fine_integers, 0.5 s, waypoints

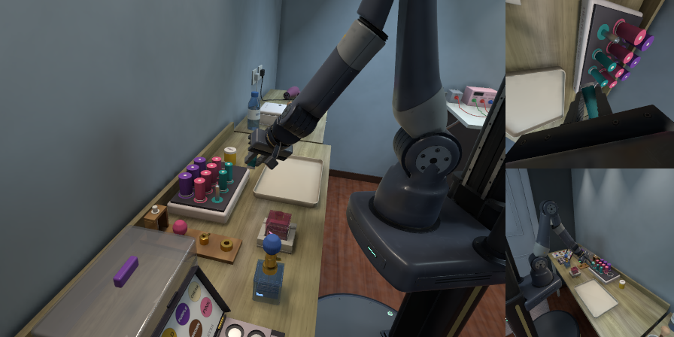R 410 -213 954, 38 -55 -75, 92 14 36, 23. Base. Camera 527 545 1344, -13 -87 -48, -99 13 4
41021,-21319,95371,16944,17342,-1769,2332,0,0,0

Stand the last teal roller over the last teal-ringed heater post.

51034,-17370,95766,11584,17418,-6982,1450,-8,-5,-1
